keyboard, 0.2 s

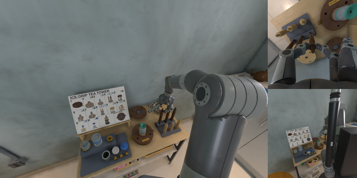R 236 600 531, -5 100 1, -99 -5 16, 18, tips 0 -22 175, 30 107 171, 0 20 177, -30 110 169. Base. Camera 811, 0 58 81, 100 0 0

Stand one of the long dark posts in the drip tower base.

> a27 r22 s4 q5 x15 ring 0 -5 4
